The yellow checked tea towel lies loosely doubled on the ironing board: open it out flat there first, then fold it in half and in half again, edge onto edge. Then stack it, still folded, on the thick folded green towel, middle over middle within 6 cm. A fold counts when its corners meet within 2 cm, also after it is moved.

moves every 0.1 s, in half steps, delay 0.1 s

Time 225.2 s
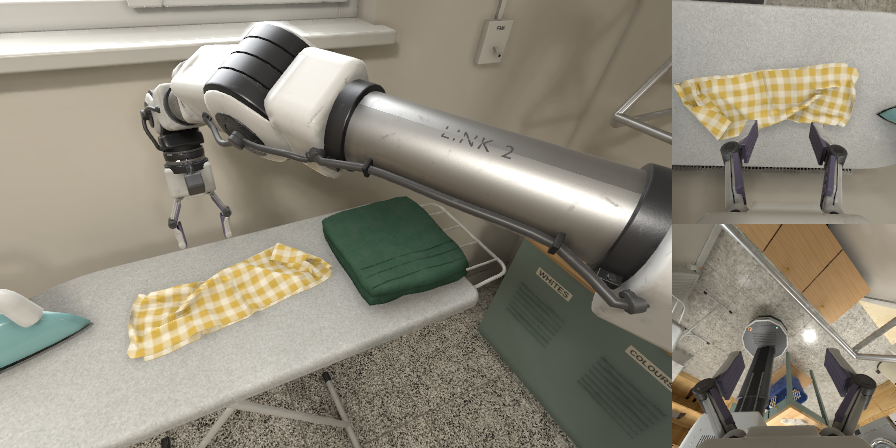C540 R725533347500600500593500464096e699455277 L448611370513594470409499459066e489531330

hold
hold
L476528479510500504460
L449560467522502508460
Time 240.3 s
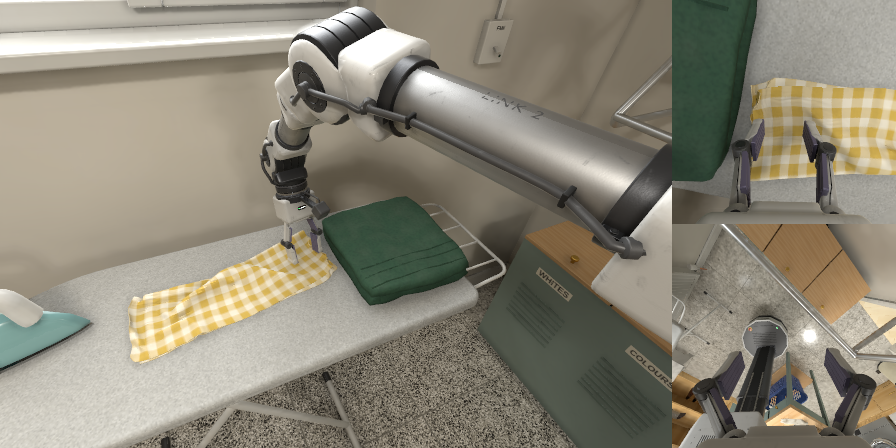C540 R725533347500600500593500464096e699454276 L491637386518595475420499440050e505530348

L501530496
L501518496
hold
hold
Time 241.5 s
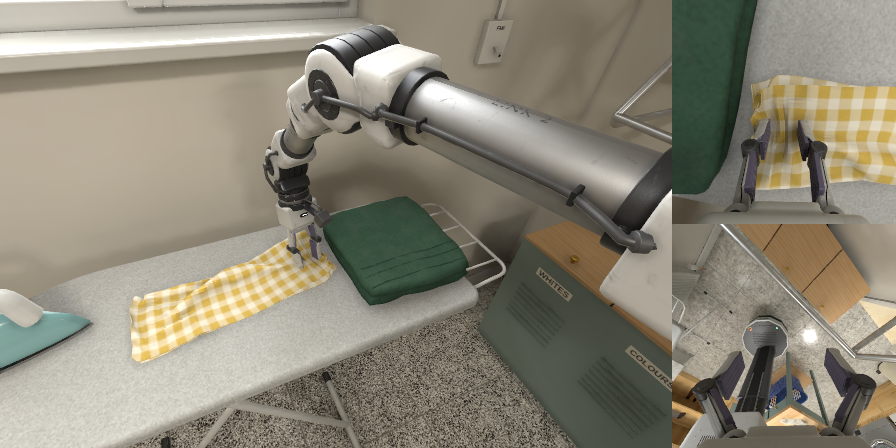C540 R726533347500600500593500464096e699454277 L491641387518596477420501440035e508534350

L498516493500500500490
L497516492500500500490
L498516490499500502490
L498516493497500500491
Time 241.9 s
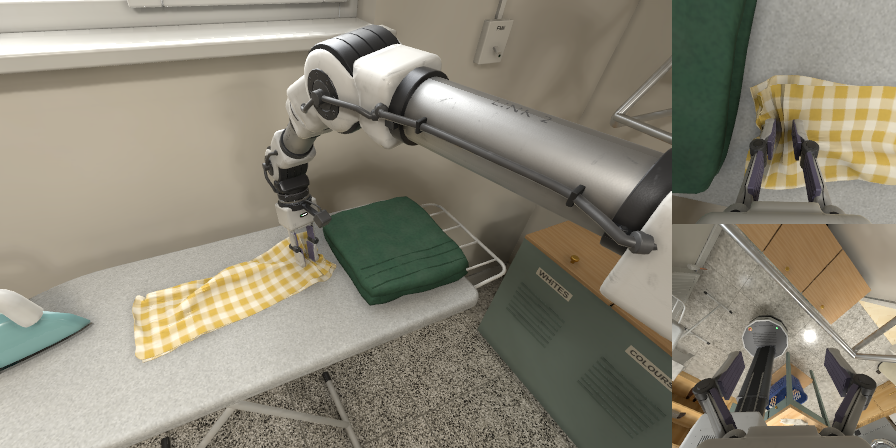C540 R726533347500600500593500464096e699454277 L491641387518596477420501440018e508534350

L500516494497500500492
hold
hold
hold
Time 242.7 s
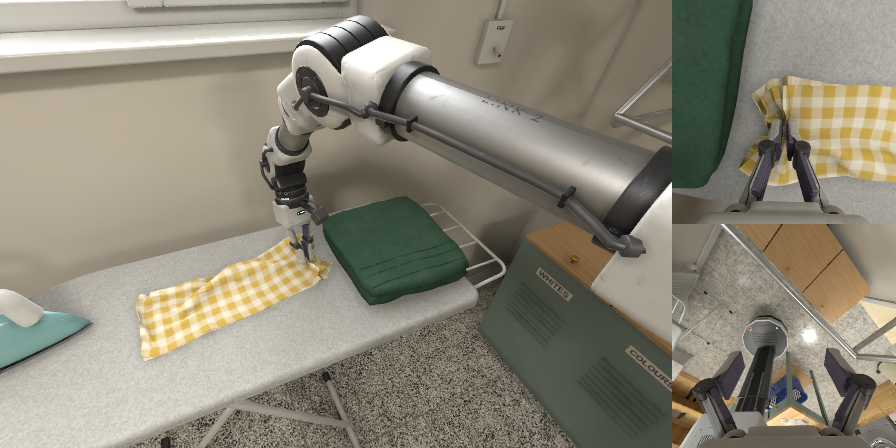C540 R725533348500600500593500464096e699455277 L489638386518595476419500441006e505532348

L462430464496504499500
L453434459496504499500
L446442458496504499500
L440450456496504499500
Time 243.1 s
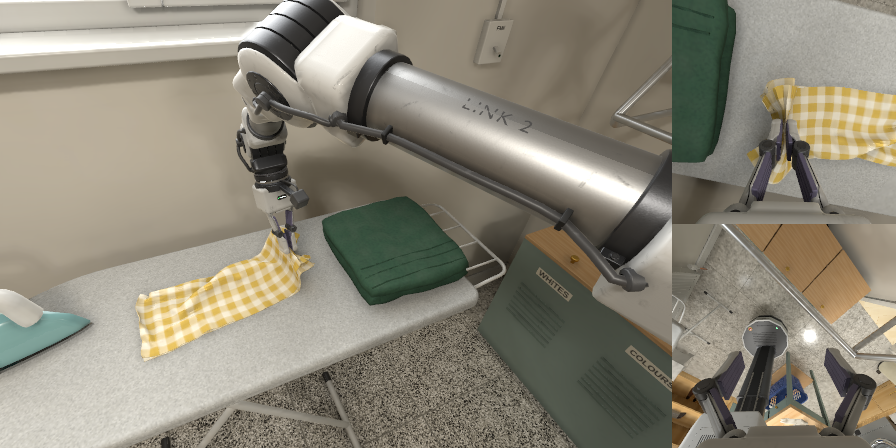C540 R725533347500600500593500464096e699454276 L481625380519595473418500443004e494526337

L439458455493506499500
L433462452493506499500
L433466449493504499500
L437472450496504499500
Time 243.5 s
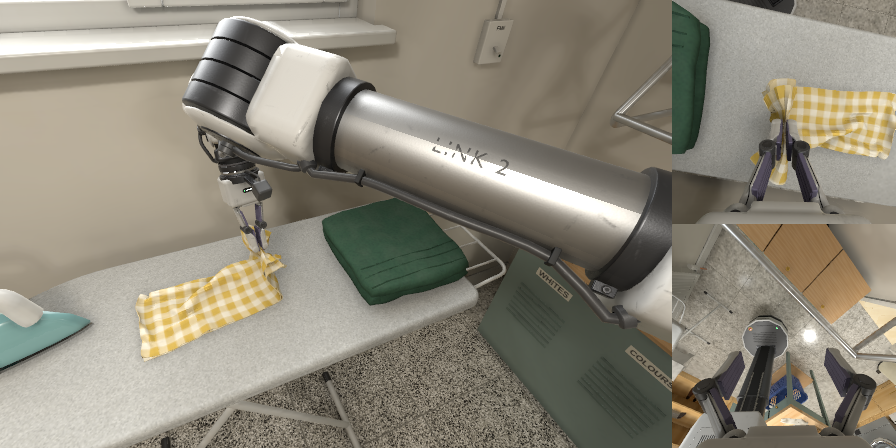C540 R725533347500600500593500464096e699454277 L467618372519593470416500446004e485529325

L461482466
L487490481
L501494490
hold
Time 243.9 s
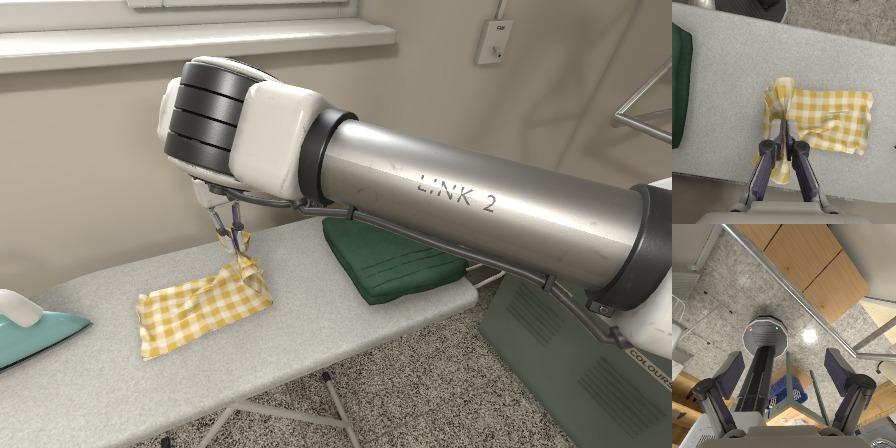C540 R725533347500600500593500464096e699454276 L460615367519593468415499447004e482534319

hold
hold
hold
L504496490
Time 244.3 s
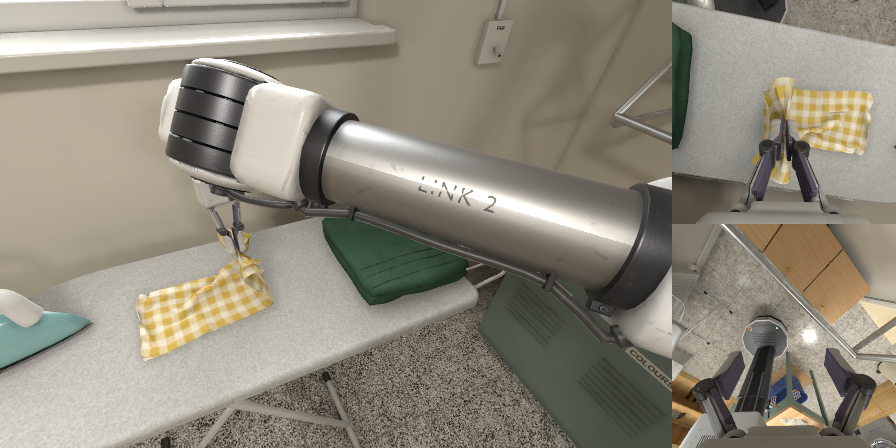C540 R725533347500600500593500464096e699454277 L460615367519593468415499447004e481535319

hold
hold
hold
hold
L504496493500500500500
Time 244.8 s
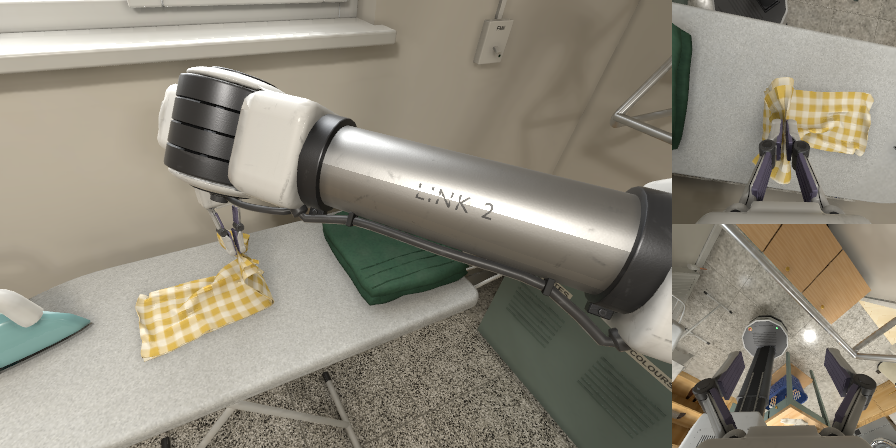C540 R725533347500600500593500464096e699454277 L460615367519593468415499447004e481536318

hold
hold
hold
L482508479500502500500
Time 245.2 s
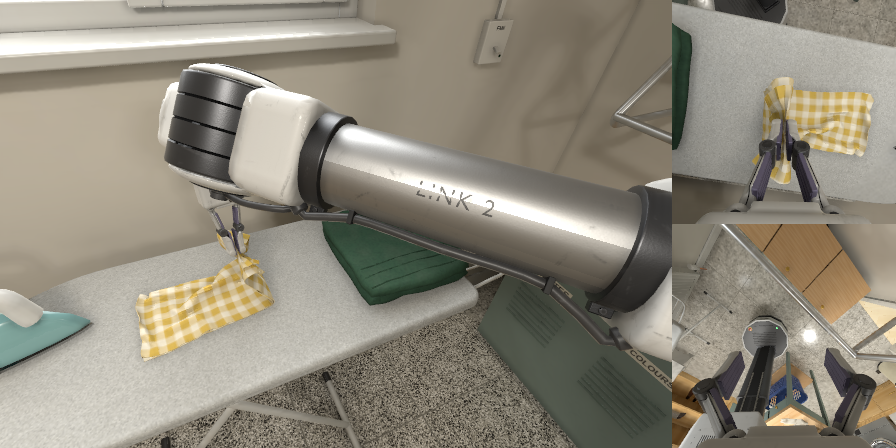C540 R725533347500600500593500464096e699454277 L460615367519593468415499447004e481535318

L459520462500504500500
L447528454502506501500e507500514
L449528455502506501500
L452530458503506503500
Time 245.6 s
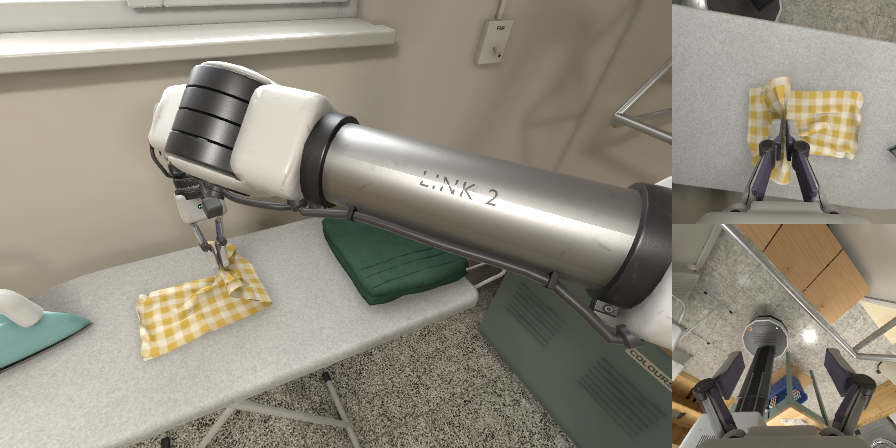C540 R725533347500600500593500464096e699454277 L452620361519593468414500449004e482536319

L456532462505506504500
L461536466505506504500
L464540468506506502500
L467542471506506502500
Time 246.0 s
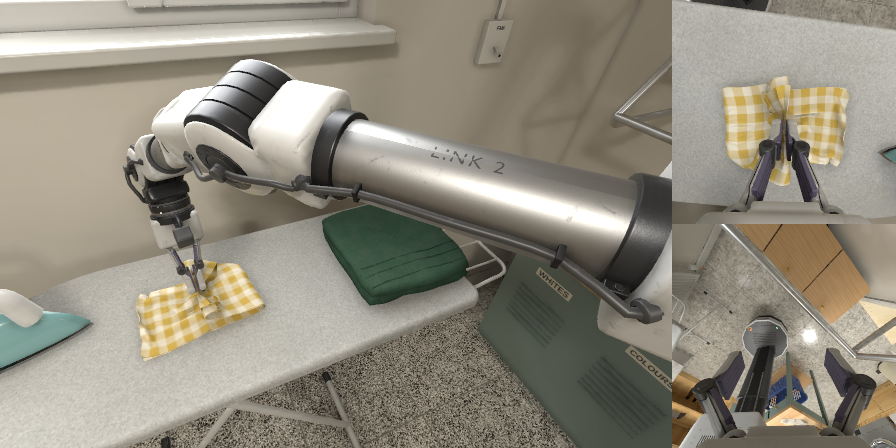C540 R725533347500600500593500464096e699454277 L442628354517594469412500453004e484537324

L468542472507504504500
L474536475505504504500
L479528479505504504500
L489516485
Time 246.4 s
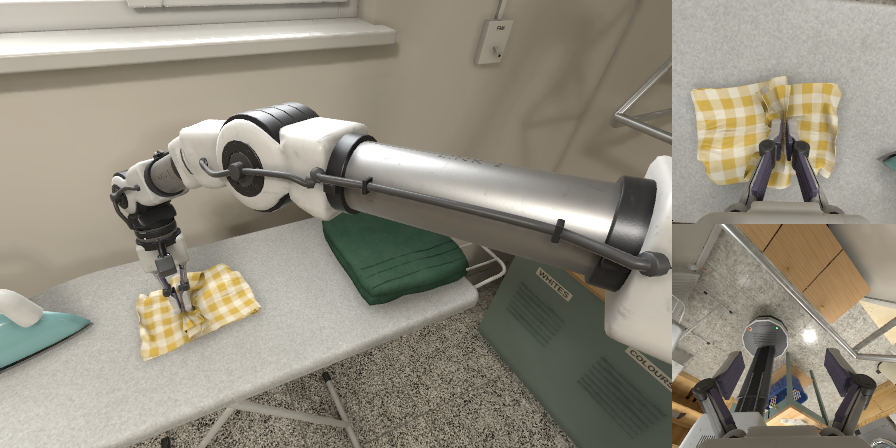C540 R725533347500600500593500464096e699454277 L436636349514595472410500456004e488546329

hold
hold
hold
hold
hold
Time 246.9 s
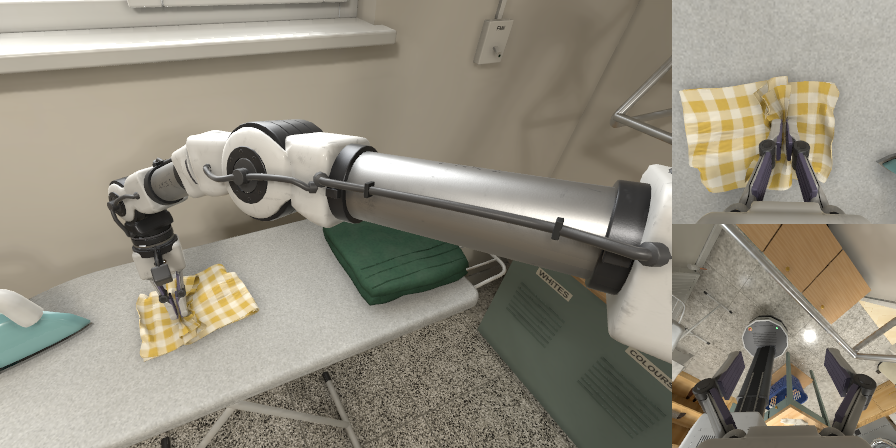C540 R725533347500600500593500464096e699454277 L435638348513595473410500456004e489550329

L506498500
hold
hold
hold
L504496495500500500525
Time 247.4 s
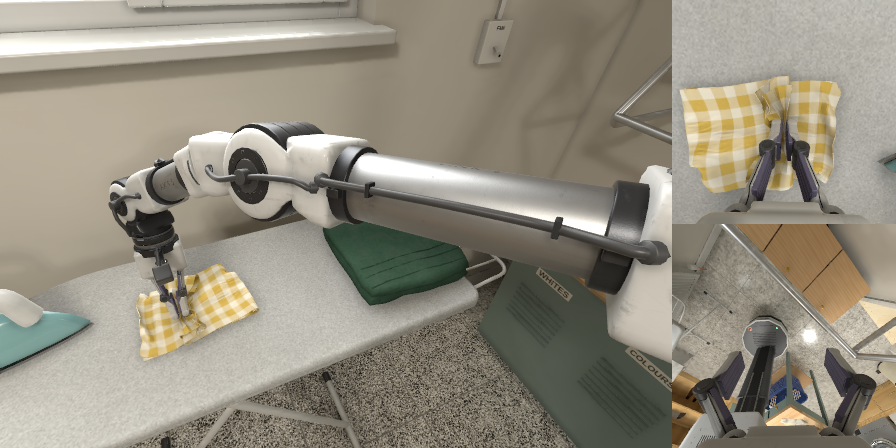C540 R725533347500600500593500464096e699454277 L435638349513595473410500456004e489551329

hold
hold
hold
hold
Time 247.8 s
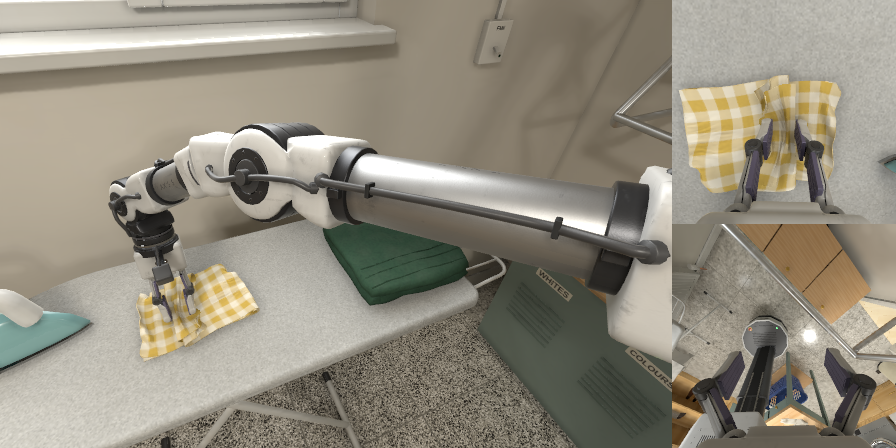C540 R725533347500600500593500464096e699454277 L435638349513595473410500456029e489551329

hold
L501480496
L494448495498502499500
L497426503
L516424524497502497500
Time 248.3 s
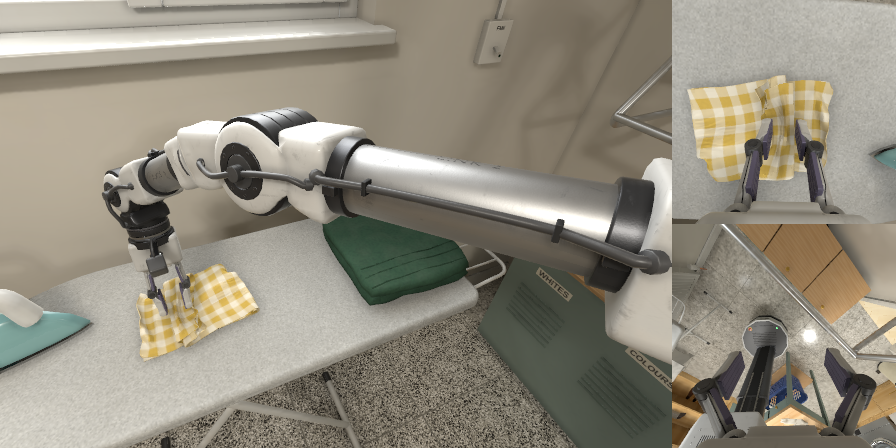C540 R725533347500600500593500464096e699454277 L433632349513595472410500457029e488547328

L536434550496504499500
L550444565494504498500
L547458559
L529476531
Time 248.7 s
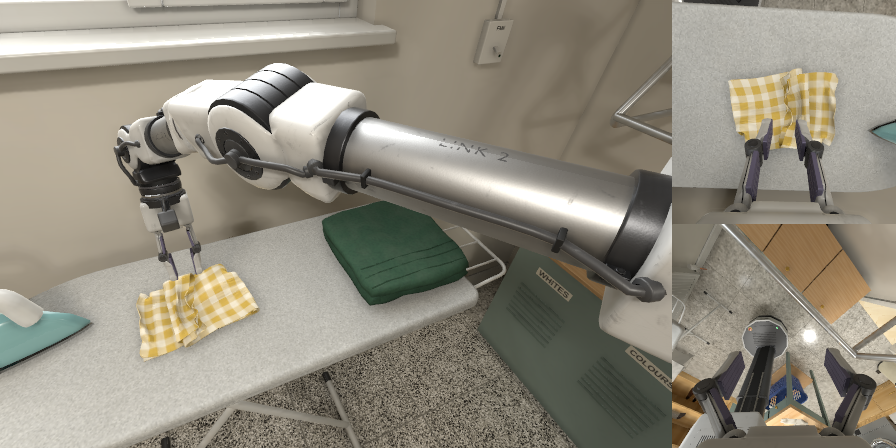C540 R725533347500600500593500464096e699454277 L440620360514594470409500459029e488539329

hold
L502496491500500500500
hold
hold
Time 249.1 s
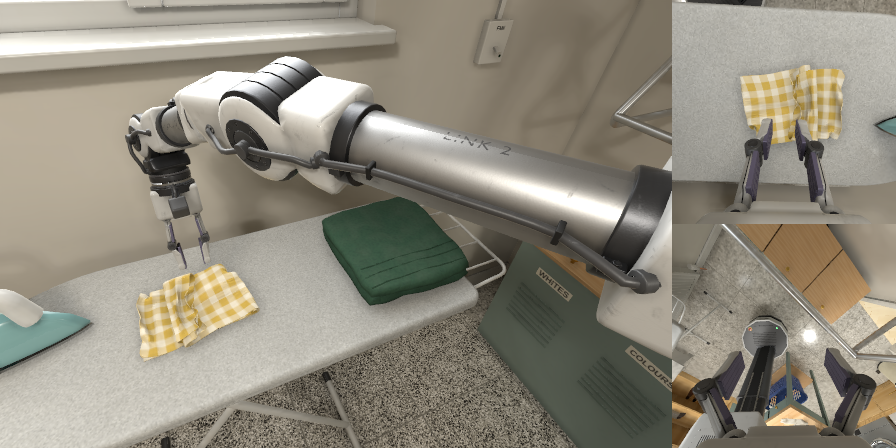C540 R725533347500600500593500464096e699454276 L441619363514594469409500459029e489538332

hold
hold
L517528478499498502484
L528560461499496502500
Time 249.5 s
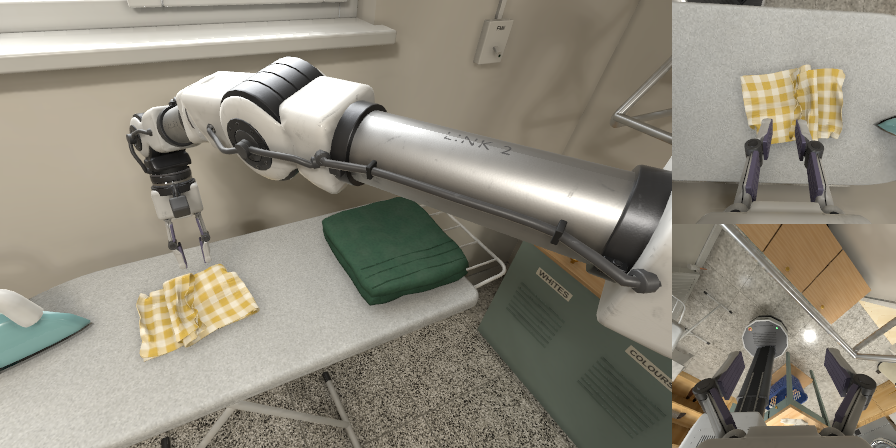C540 R725533347500600500593500464096e699454277 L442619363514594469409500459029e490538332

L532570457500496503500
L526558464
L520546477502498501500
L512536486
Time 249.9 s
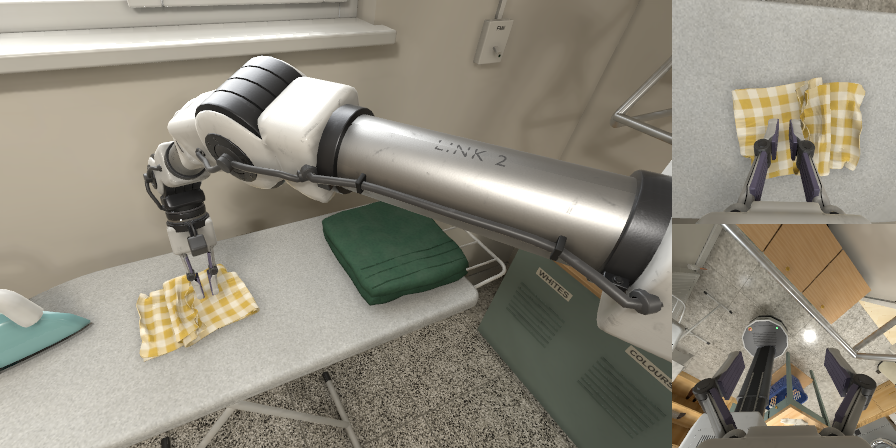C540 R725533347500600500593500464096e699454276 L447633356513594468410498457013e486537327

L505532494
L504528495
L503518497
hold
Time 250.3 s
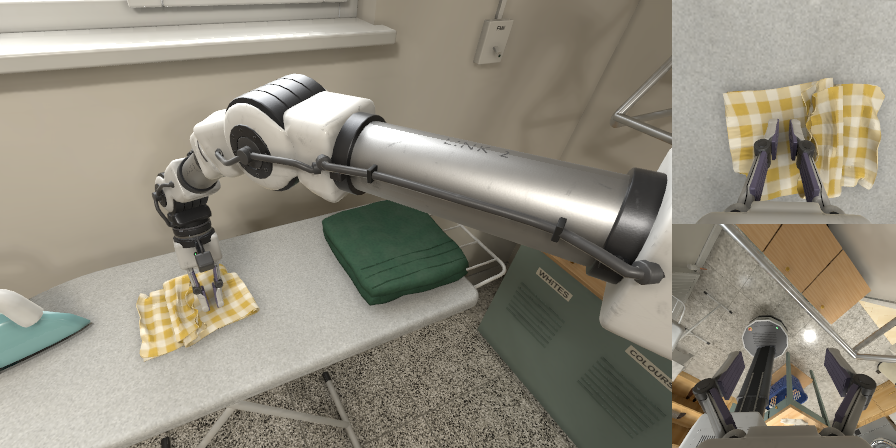C540 R725533348500600500593500464096e699454277 L448640355513594468410498456013e490542332

hold
hold
hold
L486502488500500500535
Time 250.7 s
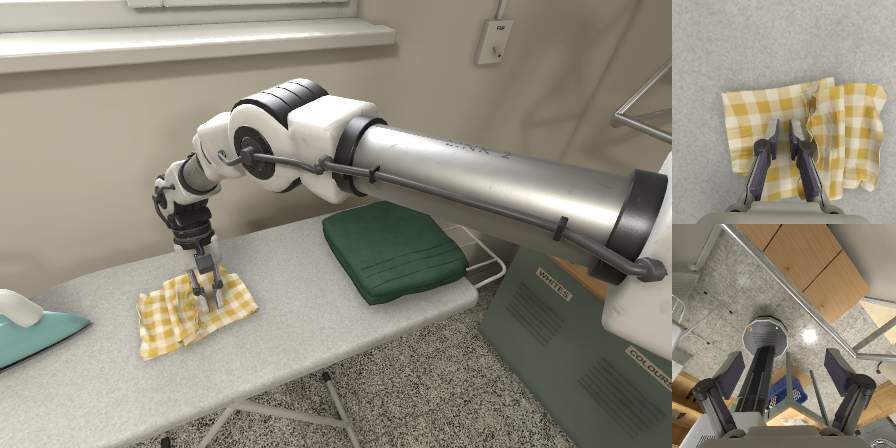C540 R725533347500600500593500464096e699454277 L448641355514594469410498456013e491543333

L476506482
L478506483
hold
hold
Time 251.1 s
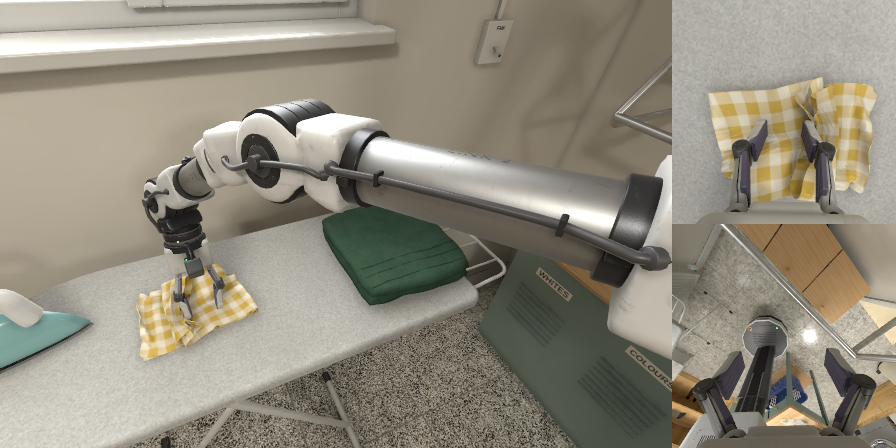C540 R725533347500600500593500464096e699454277 L444641353514594469410499456048e492547333

hold
hold
hold
hold
L491508489502500501524
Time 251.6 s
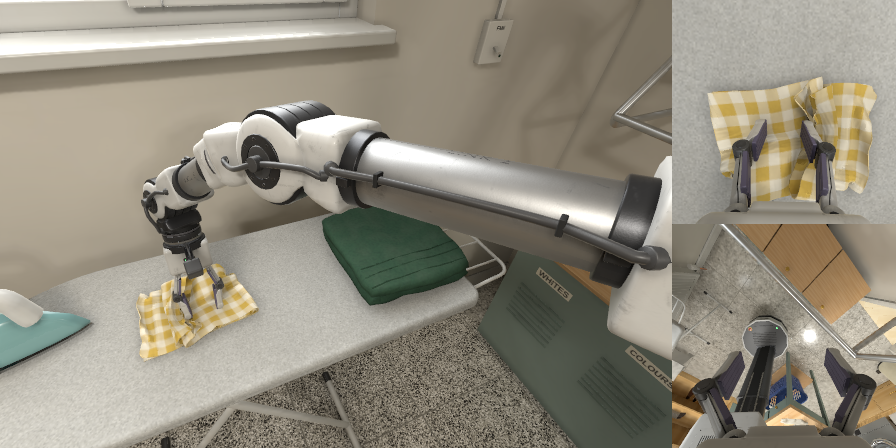C540 R725533347500600500593500464096e699454277 L444641353514594469410499456048e492548333

L482512484505500504500
L483512486
hold
L498502496
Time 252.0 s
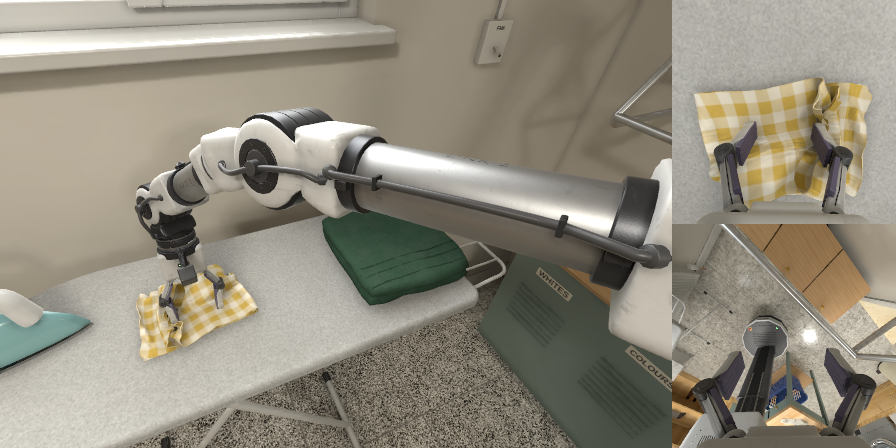C540 R725533347500600500593500464096e699454277 L442642351513595471410499456073e491549332

hold
hold
hold
hold
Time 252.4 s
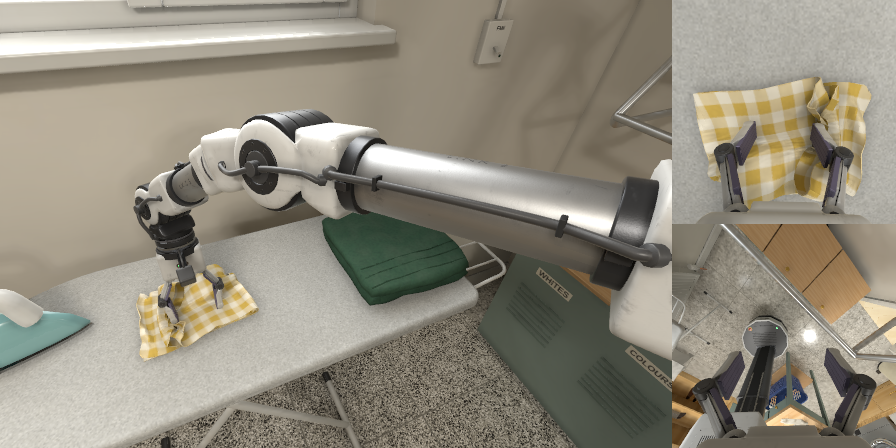C540 R725533347500600500593500464096e699454277 L442642351513595471410499456073e491549332

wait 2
L489510488502500504522
L479516482503500505500
L480516483
hold
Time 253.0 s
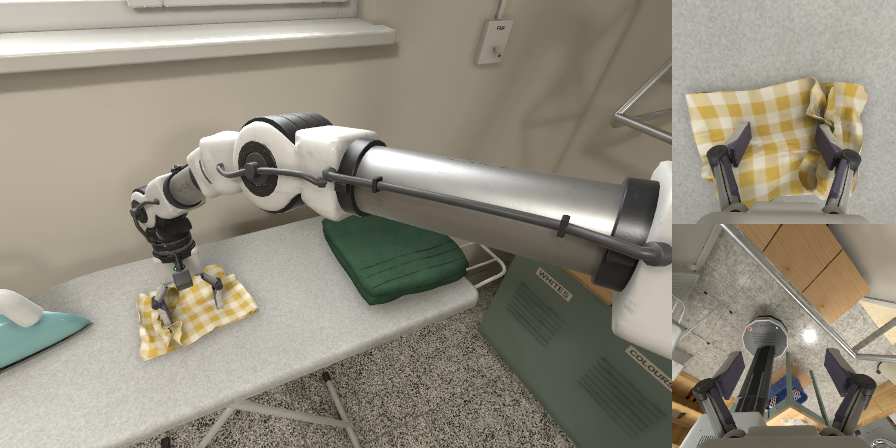C540 R726533347500600500593500464096e699454277 L440644350512595473410499456090e491550331

hold
hold
hold
hold
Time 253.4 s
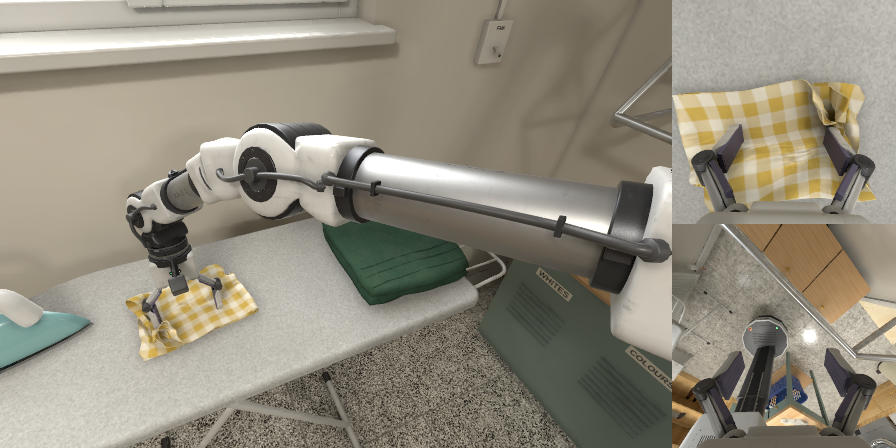C540 R725533347500600500593500464096e699454277 L439644349512596473410499456096e491552331

hold
L498470496496510499500
L497440497491520498500
L502426507487526497500
L511424520486528495500
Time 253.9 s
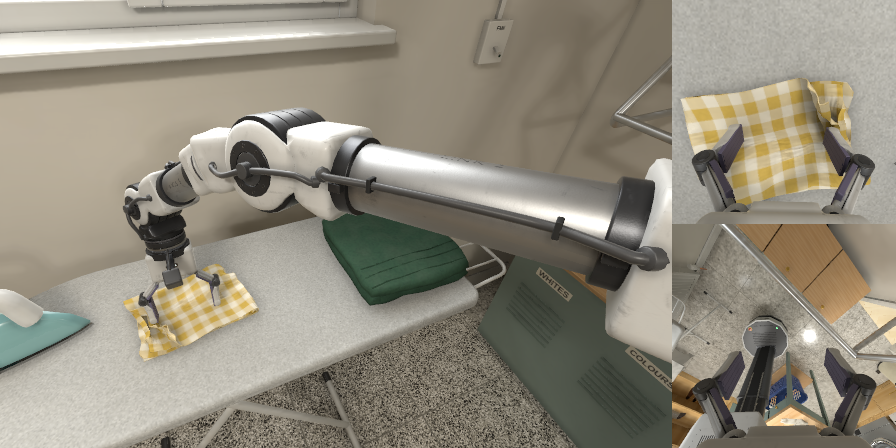C540 R725533347500600500593500464096e699454277 L438639349511595470407499463096e489546330

L519428536486528495500
L523436544488526495500
L519460530491518498500
L511482509
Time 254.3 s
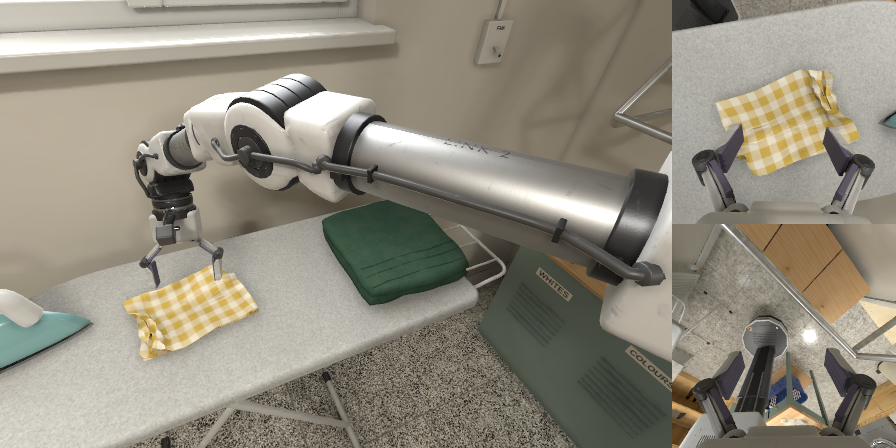C540 R725533347500600500593500464096e699454277 L440626357507591460402500481096e491541333

L504494495498500499500
hold
hold
hold
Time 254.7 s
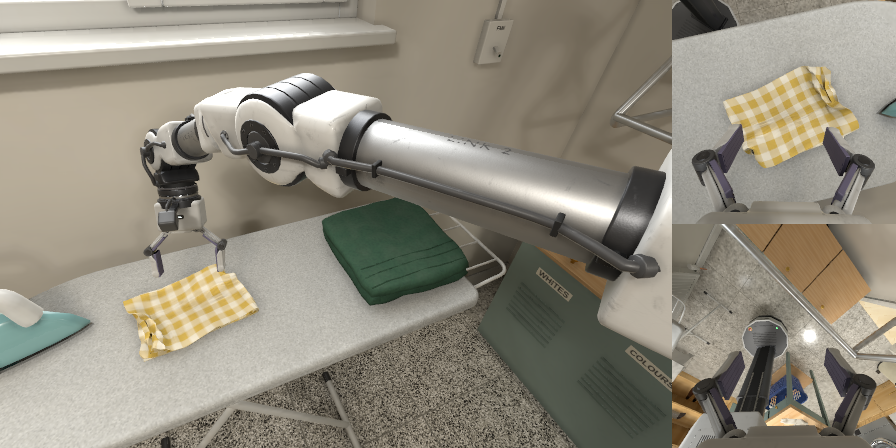C540 R725533347500600500593500464096e699454276 L440624358507591458401500484096e492542335

L504506474499486502460
L504518450499470502460
L501524438502462501460
L501524438502462501460
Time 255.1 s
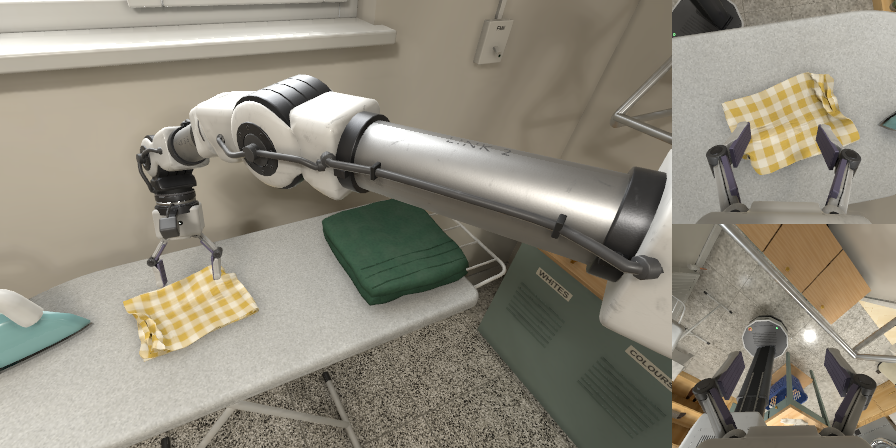C540 R725533348500600500593500464096e699454277 L441626354510590458403499475070e490542333

L501522438500464503463
L503524442499464502500
L504528456500472500500
L503530469500480500500
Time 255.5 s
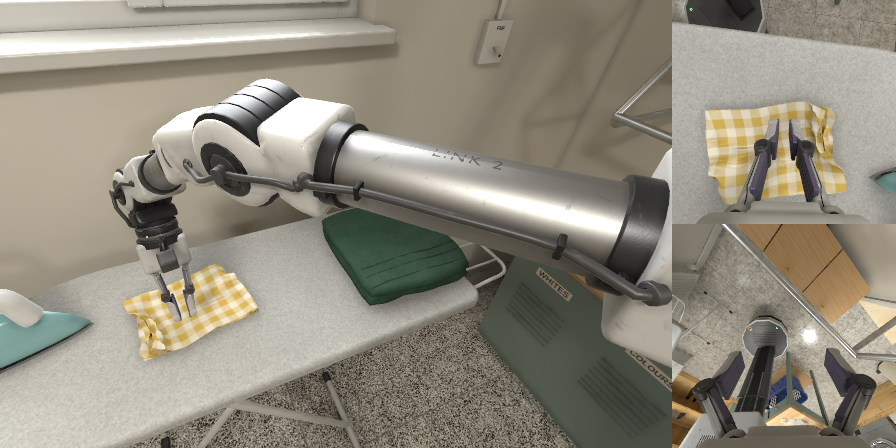C540 R725533347500600500593500464096e699454277 L440632342520591463413499450013e485541324

L503532484
L504532493
L504522495
hold
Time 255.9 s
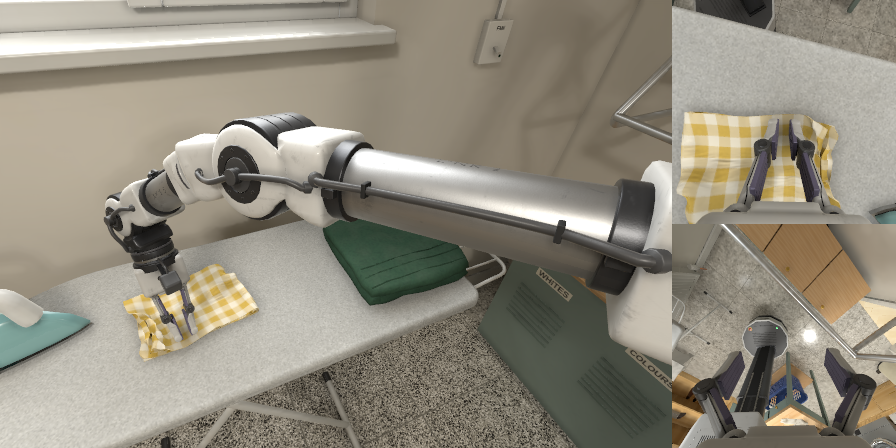C540 R725533347500600500593500464096e699454277 L440639339523590464418498443013e488549328

L504500495502500501500
hold
L503500497
L497502492502500501527
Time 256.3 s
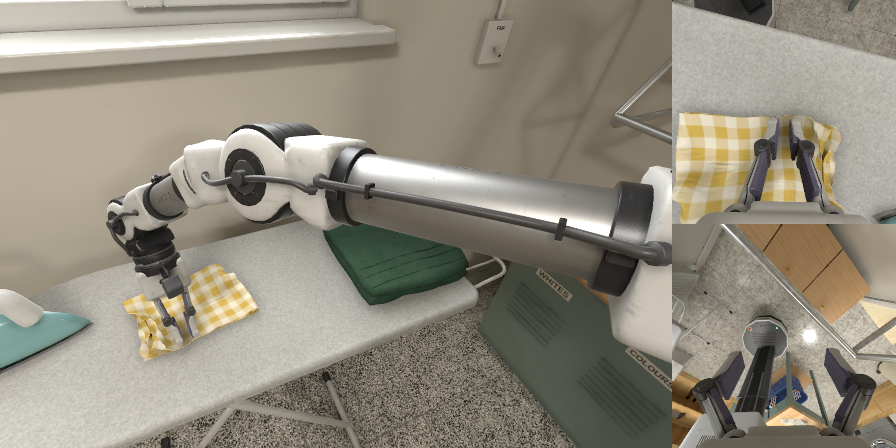C540 R725533347500600500593500464096e699454277 L440640339523591465418498443013e488550328

L489504482503500503500
L486506480503500503500
L492506485
hold
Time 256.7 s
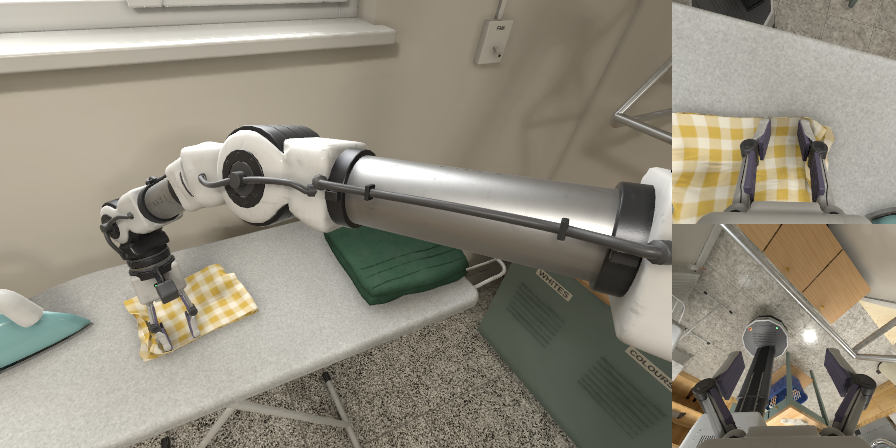C540 R725533347500600500593500464096e699454277 L438641337522591466418499442040e488551327

hold
hold
hold
hold
L495506490500500503517
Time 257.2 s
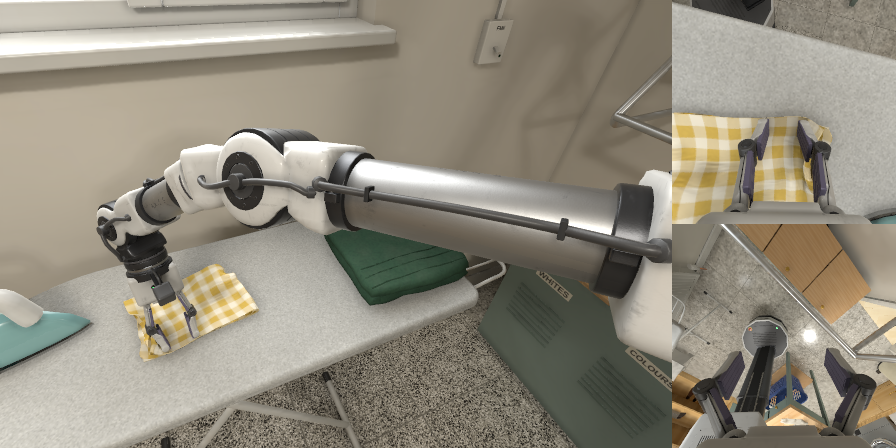C540 R725533347500600500593500464096e699454277 L438641337522592467418499442040e488551326

L490508484
L492508485
hold
hold
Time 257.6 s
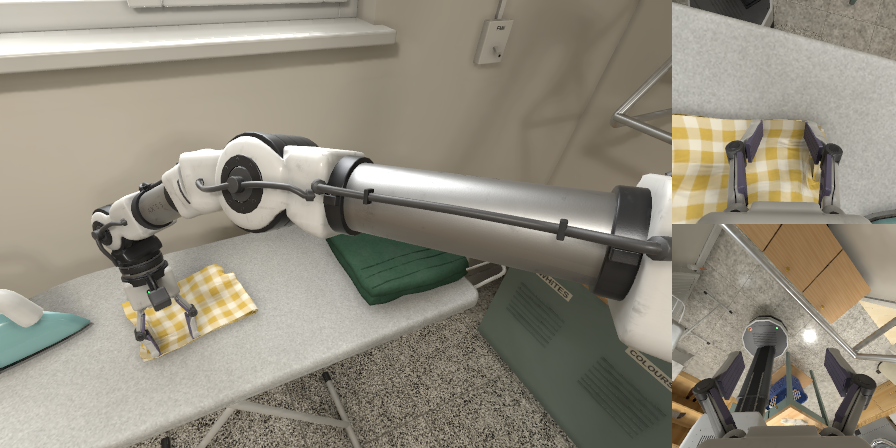C540 R725533347500600500593500464096e699454277 L437641335522592467418499442057e487553326

hold
hold
hold
L500486497499506502500
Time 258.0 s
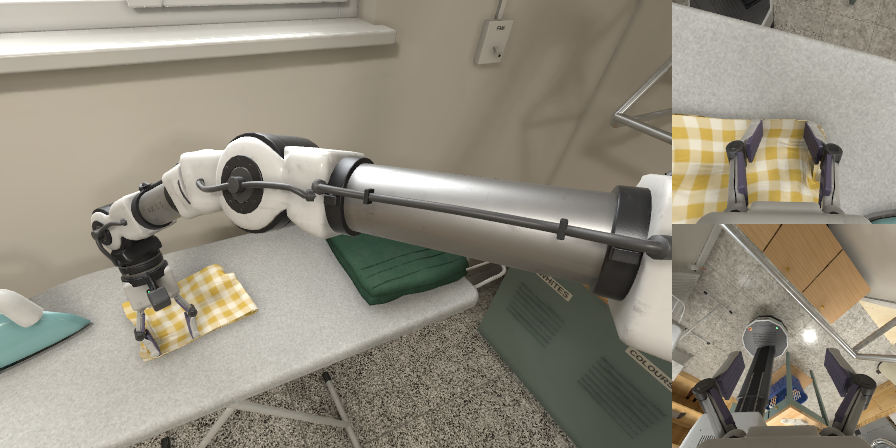C540 R725533347500600500593500464096e699454277 L437641335522592467418499442057e487553326

L500466500498512499500
L502454501498514499500
L503450508498516499500
L508448536501524498500
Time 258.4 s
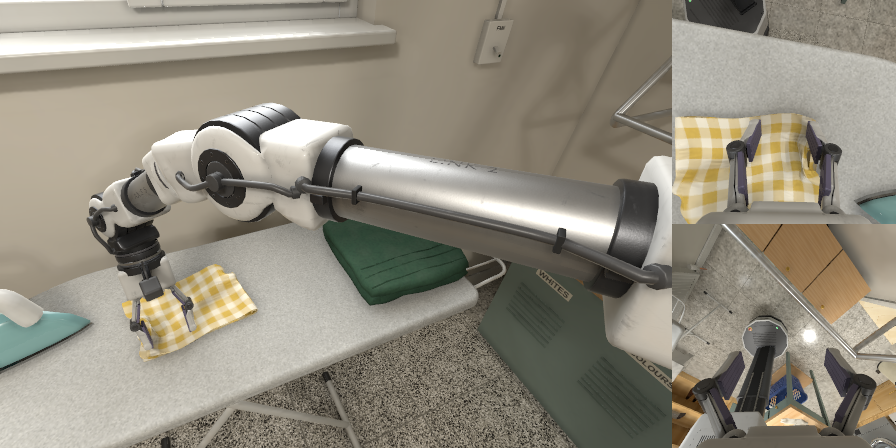C540 R725533347500600500593500464096e699454277 L436635336520592465414499449058e484545323

L512446566503532500500
L514448584504534501500
L513452591506534502500
L513454591507534501500
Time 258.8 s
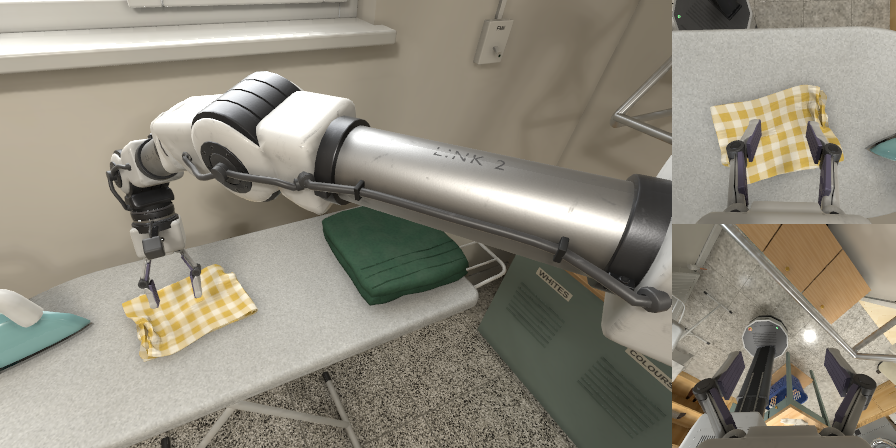C540 R725533347500600500593500464096e699454277 L437626350513592464405500468058e485540325

L511460579507530501500
L509476542
L506490511
L505496494500500500500
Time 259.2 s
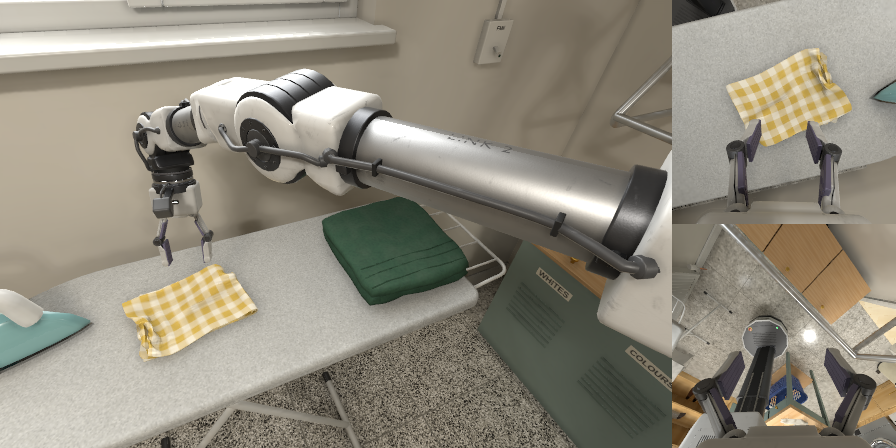C540 R725533347500600500593500464096e699454277 L438620364506594465401500484058e492541335

hold
hold
L497514473503486503460
L491530450507472504460
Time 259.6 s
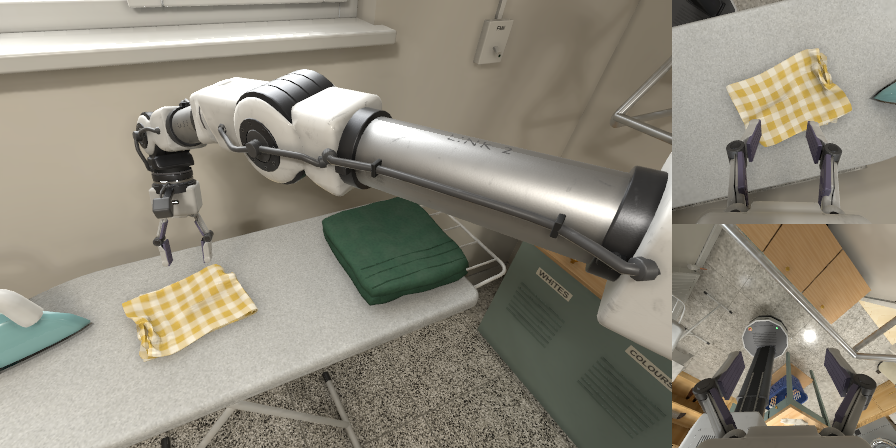C540 R725533347500600500593500464096e699454276 L438620364506594465401500483058e492541335

L486540437509464505460
L486538437509462505469
L486538437506462505500
L489538443507466504500
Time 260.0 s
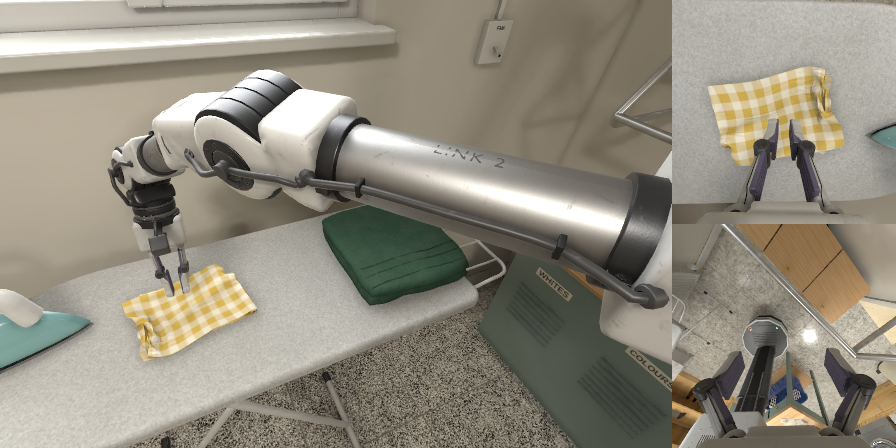C540 R725533347500600500593500464096e699454276 L435629352511596473409499459014e486539326

L493538457505474504500
L495536472503482503500
L499534486
L501534493502498501500
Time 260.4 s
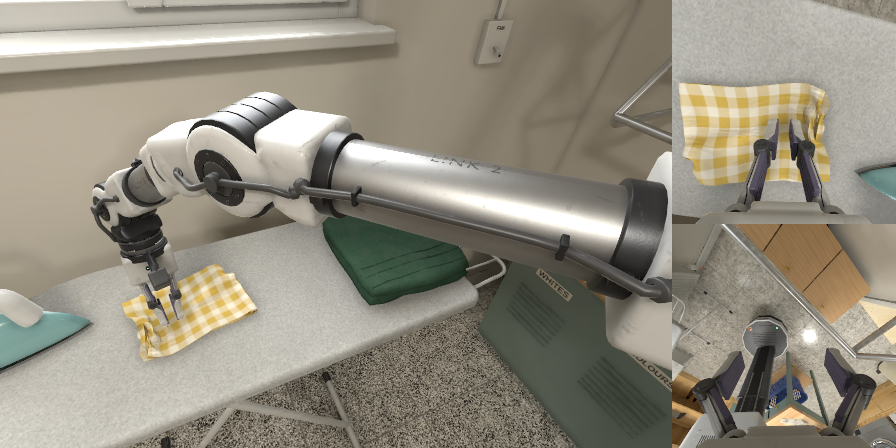C540 R725533347500600500593500464096e699454277 L433637344513596477417498444014e484543323

L504522495
L504508495
hold
hold
